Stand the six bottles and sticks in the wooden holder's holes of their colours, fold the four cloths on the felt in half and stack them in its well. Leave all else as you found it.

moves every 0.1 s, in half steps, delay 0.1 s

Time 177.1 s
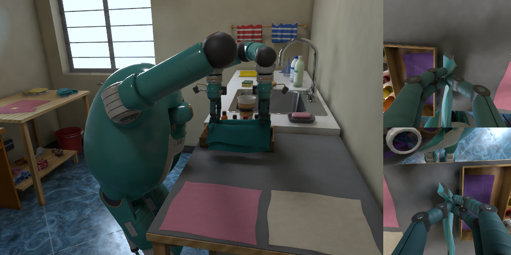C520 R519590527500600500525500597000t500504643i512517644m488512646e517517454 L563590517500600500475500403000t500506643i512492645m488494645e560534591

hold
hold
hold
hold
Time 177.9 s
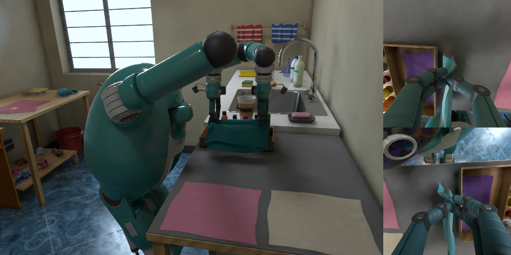C520 R519590527500600500525500597000t500504643i512517644m488512646e517517454 L563590517500600500475500403000t500506643i512492645m488494645e560534592

hold
hold
hold
hold
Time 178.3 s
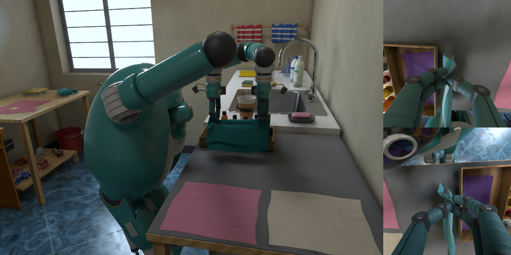C520 R519590527499600500525500597000t500504643i512517644m488512646e517517454 L563590517500600500475500403000t500506643i512492645m488494645e560534591

hold
R499504503 L499502503
R499506504 L499504504
R500508506 L500508506
R501510508 L501510508
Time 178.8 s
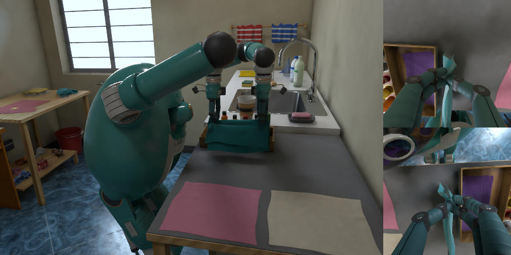C520 R519591528500600500525500597000t500504643i512517644m488512646e517518455 L563591517500600500475500403000t500506643i512492645m488494645e560535592

R499510509 L501510508
R499510509 L499510511
R499512509 L500510513
R499512511 L500512513
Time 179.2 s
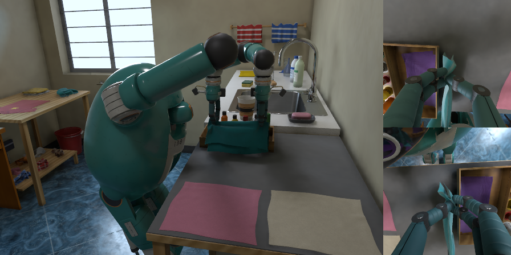C520 R518593530499600500525500597000t500504643i512517644m488512646e518519457 L563593519500600500475500403000t500506643i512492645m488494645e560536595

R499512511 L500514513
R500514513 L500514513
R501514515 L501512515
R501512515 L501512516
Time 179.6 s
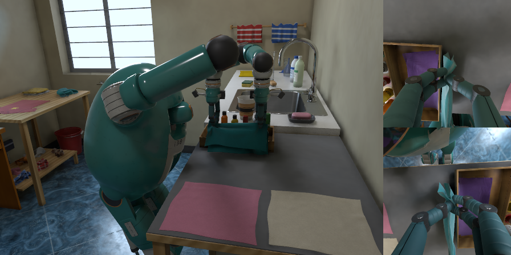C520 R519596532499600500525500597000t500504643i512517644m488512646e519521461 L563596522500600500475500403000t500506643i512492645m488494645e559537598

R501514515 L502514518
R501514516 L502514518
R500514517 L503514520
R501514516 L503514520
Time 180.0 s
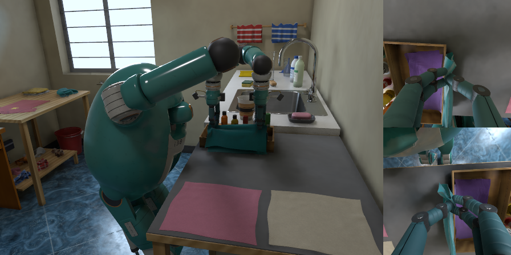C520 R519599536499600500525500597000t500504643i512517644m488512646e521523464 L563599526500600500475500403000t500506643i512492645m488494645e559539602

R502516518 L505516520
R502516518 L504516518
R504516518 L504516518
R505516520 L505516520
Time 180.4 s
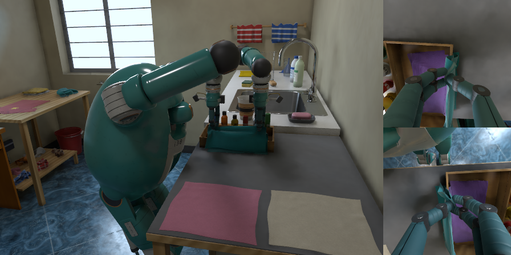C520 R519603540499600500525500597000t500504643i512517644m488512646e522525469 L564603531500600500475500403000t500506643i512492645m488494645e558540606

R503516520 L505516520
R503516520 L504516518e494500515
R504516518 L504516518
R504516518 L505516520
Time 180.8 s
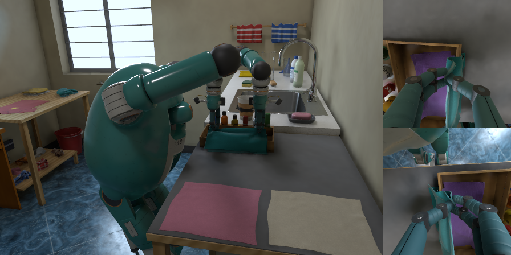C520 R520606544499600500525500597000t500504643i512517644m488512646e522528473 L565606535500600500475500403000t500506643i512492645m488494645e557541609

R505516520 L505516520
R505516521e500504523 L505516520
R505514520501500497500 L506514519
R505514520 L507514521
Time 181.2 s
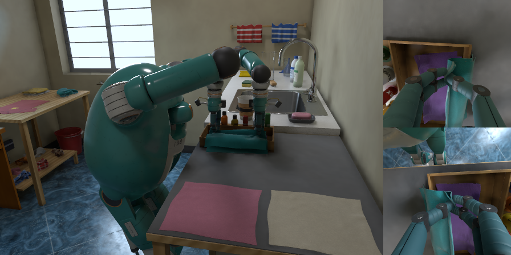C520 R521610548499600500525500597000t500504643i512517644m488512646e523529478 L566610539500600500475500403000t500506643i512492645m488494645e555543613

R505514520 L505512520
R505514520 L505512520
R506510519 L506510519
R505510520 L505510520
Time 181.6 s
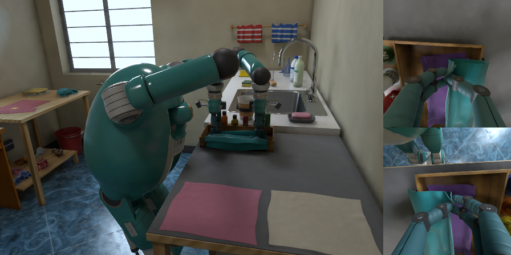C520 R523613553500600500525500597000t500504643i512517644m488512646e523532482 L567613544501600500475500403000t500506643i512492645m488494645e554544617

R505508520 L505508520
R505506520 L505506520
R505504520 L506506517
R504504518 L506506517
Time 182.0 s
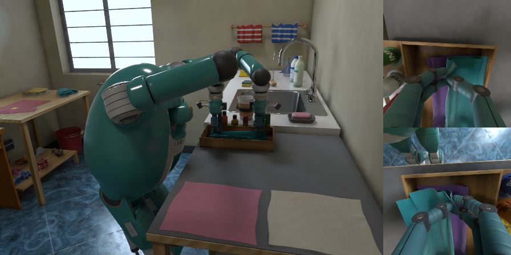C520 R524614557500600500526500597000t500504643i512517644m488512646e523534486 L568614548501600500475500403000t500506643i512492645m488494645e552544620

R504504518 L506504517
R503504516 L503504516
R503504516 L503504516
R505504513 L505502513
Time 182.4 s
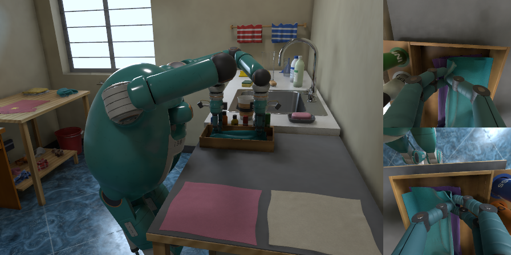C520 R525615561500600500525500597000t500504643i512517644m488512646e522536490 L569615551501600500475500403000t500506643i512492645m488494645e550544623

R505502513 L504502511
R502502512 L504502511501500502500
R501500510 L504500511
R503500508 L503500509
